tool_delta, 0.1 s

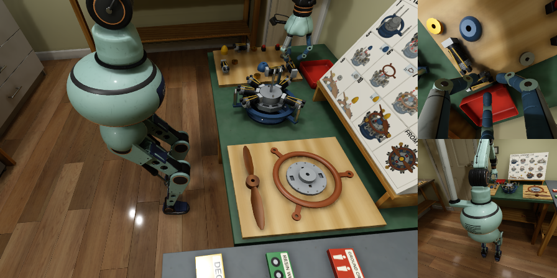R 296 469 838, -1 100 0, 80 1 59, 38, tips 0 -27 146, 24 13 146, -24 14 146. Base. Camera 1342, -3 74 67, 100 4 0

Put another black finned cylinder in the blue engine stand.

R499500502500500500501t500500501i500500500m500499500 B500500500
